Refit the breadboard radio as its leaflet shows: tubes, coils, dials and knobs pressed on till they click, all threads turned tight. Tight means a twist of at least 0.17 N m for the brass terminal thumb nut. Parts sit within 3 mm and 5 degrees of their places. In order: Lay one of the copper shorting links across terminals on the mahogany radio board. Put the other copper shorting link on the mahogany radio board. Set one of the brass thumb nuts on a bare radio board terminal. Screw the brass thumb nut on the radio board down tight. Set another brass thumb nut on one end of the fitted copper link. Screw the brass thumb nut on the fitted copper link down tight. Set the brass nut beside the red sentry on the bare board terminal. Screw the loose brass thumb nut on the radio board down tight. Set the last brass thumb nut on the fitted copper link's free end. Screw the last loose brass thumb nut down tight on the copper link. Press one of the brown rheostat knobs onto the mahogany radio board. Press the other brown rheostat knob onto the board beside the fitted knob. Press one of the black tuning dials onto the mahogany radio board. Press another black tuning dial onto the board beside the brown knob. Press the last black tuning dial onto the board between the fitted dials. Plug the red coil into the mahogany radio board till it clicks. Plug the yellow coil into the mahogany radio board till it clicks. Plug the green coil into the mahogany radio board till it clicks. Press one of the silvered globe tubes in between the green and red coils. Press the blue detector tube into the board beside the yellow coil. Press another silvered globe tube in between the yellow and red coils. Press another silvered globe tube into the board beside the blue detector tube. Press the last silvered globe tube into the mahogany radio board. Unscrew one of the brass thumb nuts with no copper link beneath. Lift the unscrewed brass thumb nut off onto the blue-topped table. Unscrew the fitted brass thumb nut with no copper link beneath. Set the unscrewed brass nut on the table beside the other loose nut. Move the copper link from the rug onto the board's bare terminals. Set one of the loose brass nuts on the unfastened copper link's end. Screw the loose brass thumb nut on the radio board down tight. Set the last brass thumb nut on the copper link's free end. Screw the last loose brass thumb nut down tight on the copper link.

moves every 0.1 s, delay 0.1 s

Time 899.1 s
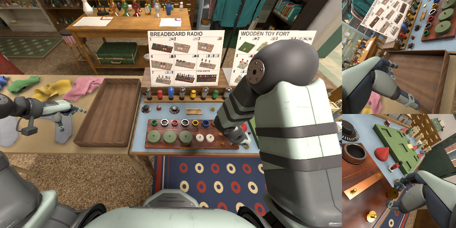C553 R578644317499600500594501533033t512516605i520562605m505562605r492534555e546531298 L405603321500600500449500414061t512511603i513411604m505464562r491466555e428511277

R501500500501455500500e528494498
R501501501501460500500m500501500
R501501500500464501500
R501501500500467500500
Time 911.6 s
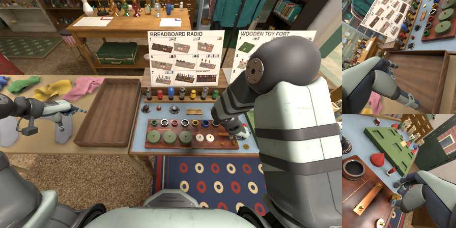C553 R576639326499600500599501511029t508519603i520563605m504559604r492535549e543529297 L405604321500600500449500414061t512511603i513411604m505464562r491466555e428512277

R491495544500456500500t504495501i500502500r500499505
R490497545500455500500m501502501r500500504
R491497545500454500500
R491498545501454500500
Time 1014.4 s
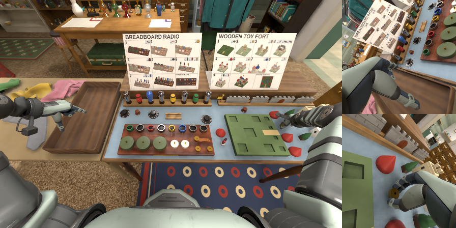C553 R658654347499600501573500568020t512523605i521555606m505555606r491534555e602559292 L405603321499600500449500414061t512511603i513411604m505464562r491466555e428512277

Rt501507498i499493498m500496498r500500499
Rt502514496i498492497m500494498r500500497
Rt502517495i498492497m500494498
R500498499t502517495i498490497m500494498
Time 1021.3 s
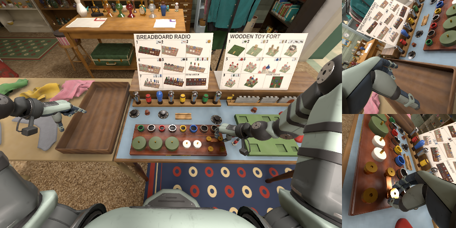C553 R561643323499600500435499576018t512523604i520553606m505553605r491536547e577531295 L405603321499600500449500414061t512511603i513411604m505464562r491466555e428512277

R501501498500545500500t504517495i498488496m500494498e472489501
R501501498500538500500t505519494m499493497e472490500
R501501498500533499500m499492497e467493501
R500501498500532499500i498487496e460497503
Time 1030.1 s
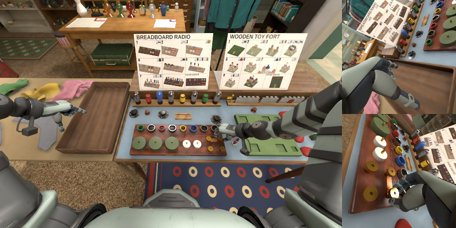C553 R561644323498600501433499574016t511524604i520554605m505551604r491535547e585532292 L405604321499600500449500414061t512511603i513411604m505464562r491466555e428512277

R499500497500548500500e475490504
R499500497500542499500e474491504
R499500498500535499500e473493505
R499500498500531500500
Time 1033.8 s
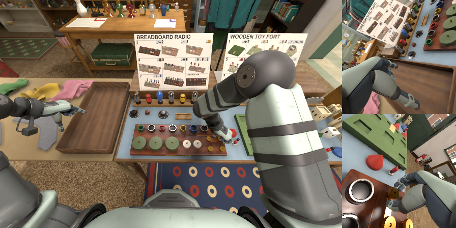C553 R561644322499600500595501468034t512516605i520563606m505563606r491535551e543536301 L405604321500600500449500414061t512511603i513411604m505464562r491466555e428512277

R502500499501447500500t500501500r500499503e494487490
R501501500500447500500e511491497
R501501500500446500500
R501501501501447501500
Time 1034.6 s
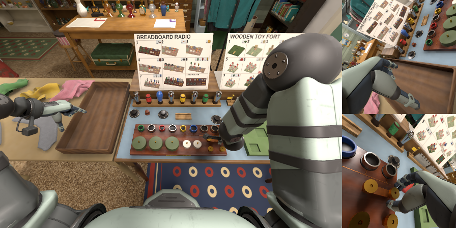C553 R561644322498600500542500591033t513517605i520562606m506562605r491534555e553528297 L405604321500600500449500414061t512511603i513411604m505464562r491466555e428512277

R500501500500469500500e541497493
R501500501501469500500e546501492
R501500501501468500500
R500500501500462501500
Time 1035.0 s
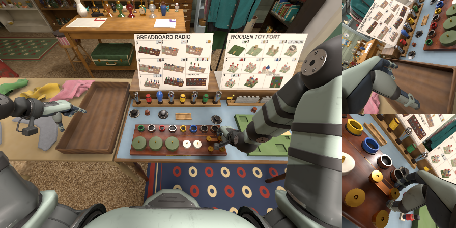C553 R561644322499600501499499600033t513517605i520562606m506562605r491534555e568527295 L405604321500600500449500414061t512511603i513411604m505464562r491466555e428512277

R500501500500457501500
R500501500500452500500
R499501500500449500500
R499501500500447500500
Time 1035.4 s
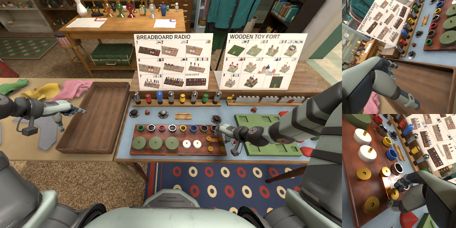C553 R561643323499600501443498582033t513517605i520562606m506562605r491534555e585530291 L405604321499600500449500414061t512511603i513411604m505464562r491466555e428512277

R500501499500447500500e487512515
R499501499500447500500
R499501499500446500500
R499501498500446500500
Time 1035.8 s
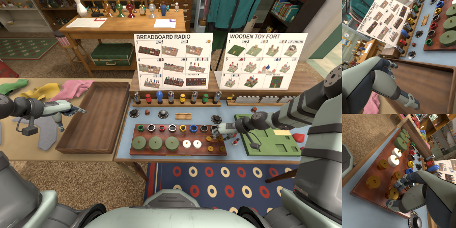C553 R561643323498600501400498508033t513517605i520562606m506562605r491534555e580537298 L405603321499600500449500414061t512511603i513411604m505464562r491466555e428512277

R499501498500447500500
R499501498500447499500
R499501498500448499500
R499501498500447499500
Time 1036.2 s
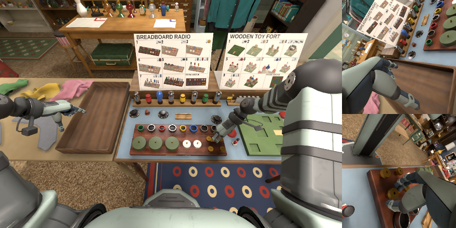C553 R561644323498600502417500444033t513517605i520562606m506562605r491534555e570542303 L405603321499600500449500414061t512511603i513411604m505464562r491466555e428511277

R500501498500448500500
R500501498499459500500
R500501499499479500500
hold
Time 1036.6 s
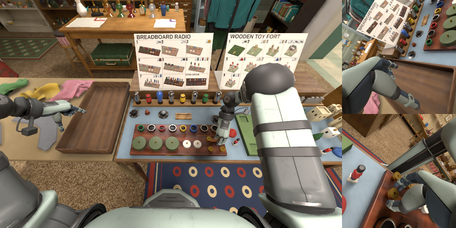C553 R561644322498600501475500403033t513517605i520562606m506562605r491534555e551547307 L405604321499600500449500414061t512511603i513411604m505464562r491466555e428511277

hold
hold
hold
R500501499501501500500t500502500i500497500m500498500
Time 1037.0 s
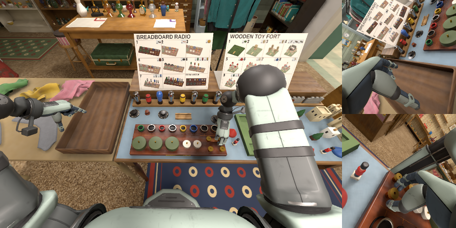C553 R560644323498600500480500402033t513517605i520562606m506562605r491534555e550547307 L405603321499600500449500414061t512511603i513411604m505464562r491466555e428511277

R501501498501502500500t500505500i500494500m500494500
Rt500508500i500493500m500491500
R501500499500501500500t500505500i500494500m500494500
Rt500499500i500494500m500494500
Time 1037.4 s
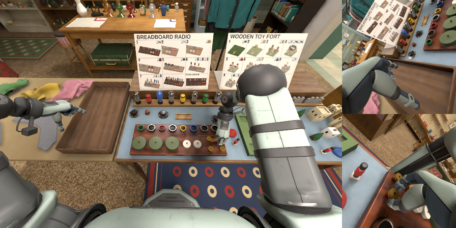C553 R561644322498600501478501402024t513521605i520557606m506557606r491534555e550547307 L405603321500600500449500414061t512511603i513411604m505464562r491466555e428511277

R500501499t500504499i500497499m500498499
Rt501512497i499495498m499496498r500500498
R500501500500504500500t502519495i499492497m499494497
R501501500500522500500t502519494i499491497r500500497
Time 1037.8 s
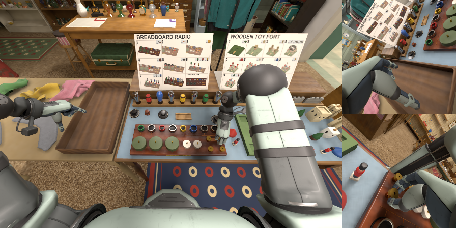C553 R561644322498600501477501403018t512523604i520555605m505553605r491534554e550547307 L405603321500600500449500414061t512511603i513411604m505464562r491466555e428512277

R501500499500542500500t502519494i498489497m500493497
R501500499500552501500t502512497i498492498m500496499r500500498
R501500499500554501500t504514496i498491497m500495498r500500498
R501501499500554500500t504516495i498490497m500494498r500500498
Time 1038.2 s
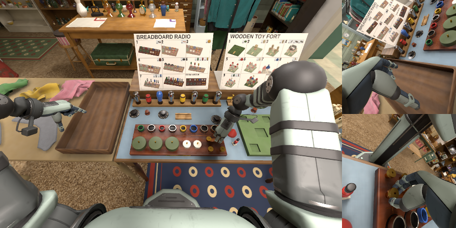C553 R560644323498600501427499432017t511524604i520554606m505552605r491534552e565544305 L405603321499600500449500414061t512511603i513411604m505464562r491466555e428511277

R501501499500555500500t505518494i498489496m500493497r500500498
R501500499500555500500i498489497r500501498
R501500498500554501500r500501498
R500500498500554501500r500501498
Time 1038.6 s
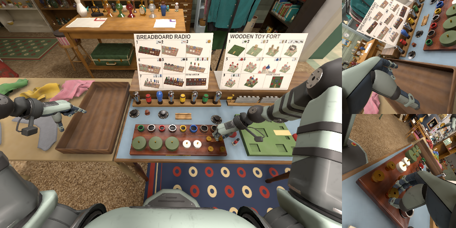C553 R561644323499600501400499505016t511524604i520554605m505551605r491535549e579537298 L405603321499600500449500414061t512511603i513411604m505464562r491466555e428511277

R500501498500554500500
R500501497500554500500
R500500497500553500500t505518494m500494498r500501499
R500500497500550500500
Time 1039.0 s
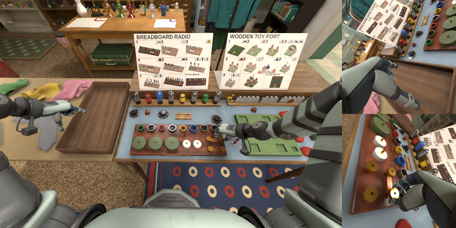C553 R561644323498600501433498574016t511524604i520554606m505552605r491535548e585532292 L405603321499600500449500414061t512511603i513411604m505464562r491466555e428512277

R499501497499547499500e477490504
R499501497499542499500e476492505
R499501497500535500500e474494506
R499501498500530500500e459495510
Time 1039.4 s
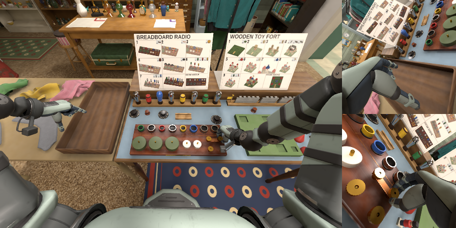C553 R561644323498600501497499600016t511524604i520554606m505552605r491536547e576528293 L405604321499600500449500414061t512511603i513411604m505464562r491466555e428512277

R499501498500530499500t506517494i498488496
R498501498500530499500e433501511
R498501498500530499500e445505506
R499501498500531500500e461506504
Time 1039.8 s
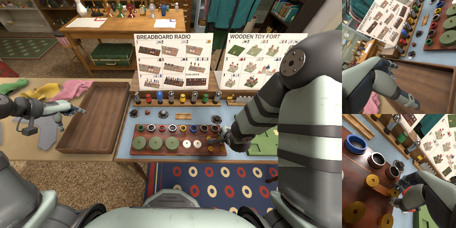C553 R562644322498600501534500594016t511525604i520554606m505552605r491536547e558527296 L405604321499600500449500414061t512511603i513411604m505464562r491466555e428511277

R499501499500535500500
R498501499500544500500
R498501499500551499500
R498501499500554499500
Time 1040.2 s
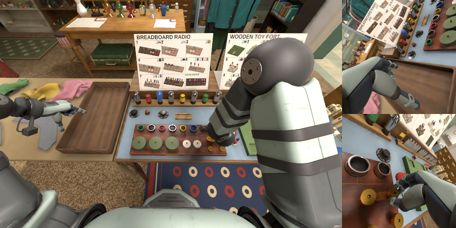C553 R561644322498600501579501561016t512524604i520555606m505552605r491536547e542530298 L405604321499600500449500414061t512511603i513411604m505464562r491466555e428512277

R498501500500554500500
R498501500500554500500
R499501500499554500500
R499501500499555500500
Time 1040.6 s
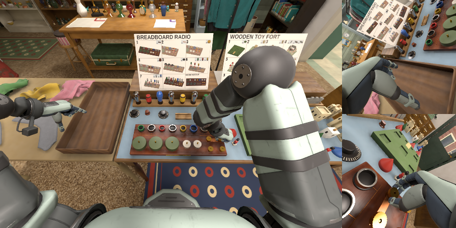C553 R561644322499600501599501487016t512524604i520555606m505552605r491536547e540534300 L405604321499600500449500414061t512511603i513411604m505464562r491466555e428512277

R499501501500555501500
R500501501500554501500
R500501500500554501500
R500501500500555500500
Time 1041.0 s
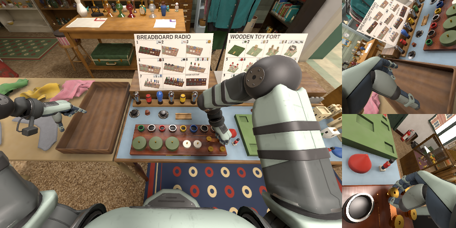C553 R561644322499600501560502420016t512524604i520555606m505551605r491536547e551541304 L405604321500600500449500414061t512511603i513411604m505464562r491466555e428512277

R501501500499544500500
R501501500499523501500
R501500499500507500500
hold
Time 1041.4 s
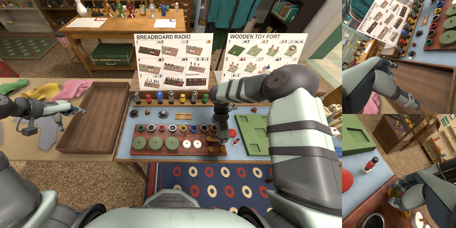C553 R561644322499600501513501401016t512524604i520554606m505551605r491536547e565546306 L405604321500600500449500414061t512511603i513411604m505464562r491466555e428512277

hold
R501501499500499501500t503510498i498493498m500497499
R501501499500497501500t500501500i500499500m500499500
R501501499500494500500t500499500i500501500m500501500
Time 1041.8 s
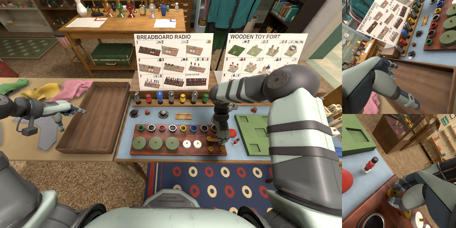C553 R561644322499600501514501401017t512523604i520555606m505551605r491536547e565546306 L405604321500600500449500414061t512511603i513411604m505464562r491466555e428512277

R500501499501487500500
R500501499501471500500i500501500m500501500
R501501499500456500500t500499500i500501500m500502500
R501500499500449499500t500496500i500504500m500505500
